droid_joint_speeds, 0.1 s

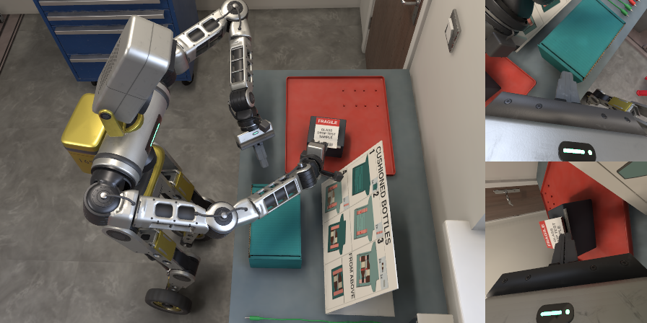R joints 68 -7 -86 42 -60 31 22, 552 219 97, 18 85 -49, 3 -50 -86, 0. L joints 94 59 -109 135 -123 43 38, 383 95 147, 40 -50 -77, -78 -62 0, 0. Torso joints 445. Base. Camera 587 -654 1438, -18 49 -85, 97 23 -7

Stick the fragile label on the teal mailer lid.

[0.27, 0.23, -0.18, 0.50, -0.09, -0.10, 0.50, 1.00, 0.00, -0.01, 0.01, 0.03, -0.03, 0.03, 0.04, 1.00, -0.001, 0.000, 0.000, 0.00]
